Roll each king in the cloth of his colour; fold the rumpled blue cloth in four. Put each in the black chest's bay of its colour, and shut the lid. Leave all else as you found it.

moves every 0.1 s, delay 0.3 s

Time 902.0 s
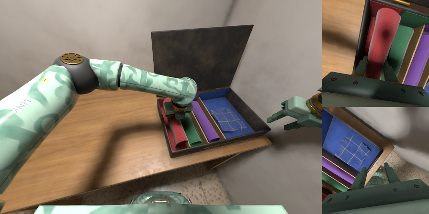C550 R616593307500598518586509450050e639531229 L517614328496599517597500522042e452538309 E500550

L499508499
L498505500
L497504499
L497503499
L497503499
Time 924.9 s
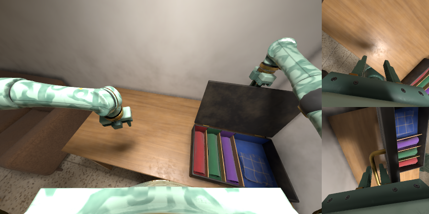C550 R623601361497599490476490403022e607551296 L457612317496598517597500523049e391541296 E500550

hold
hold
R500500500500500500494
hold
R500500500500500500497
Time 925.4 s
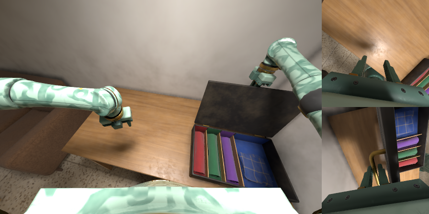C550 R623601361497599490476490403016e607551296 L457612317496598517597500523049e391541296 E500550

hold
R501500500500499500497
hold
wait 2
R500499497501499500500
R499497494502500499500
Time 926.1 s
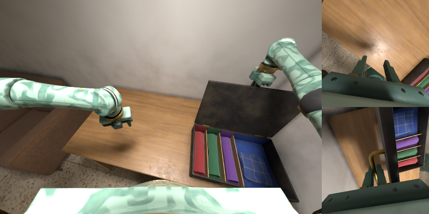C550 R623601361497599490476489404010e608551296 L457612317496598517597500523049e391541296 E500550

R498495489504500499500
R497494484505500499500
R496493480506499499500
R495493478506499499500
R495493475507499499500
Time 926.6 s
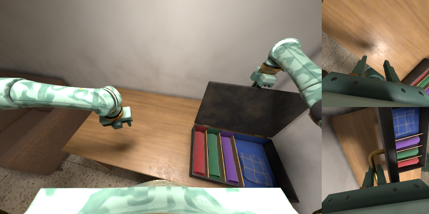C550 R622599357499600495475495403010e616554288 L457612317496598517597500523049e391541296 E500550

R495494473507499499500
R494495471506499498500
R494496471506499498500
R494498472505499499500
R494499472504499499500
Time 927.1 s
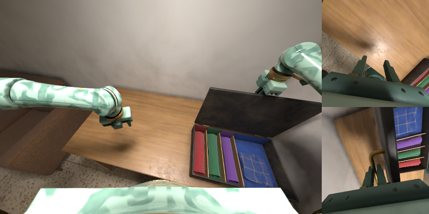C550 R619597345502600507475507403010e627555273 L457613317496598517597500523049e391541296 E500550

R494500472504500499500
R495501472504500499500
R494503471
R495504471501499499500
R494505471
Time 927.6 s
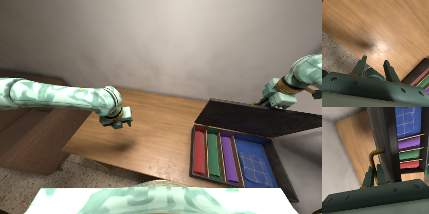C550 R615596331504599516475517405010e636549255 L457613317496598517597500523049e391541296 E500550

R495506472
R495508472
R495509473498500500500
R496509474
R496509478498499501500
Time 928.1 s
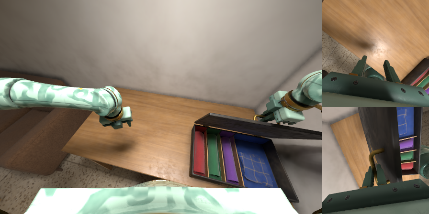C550 R612599316505598518476519405010e639539241 L457612317496598517597500523049e391541296 E500550

R497508481497499501500
R498507484
R499504490
hold
hold
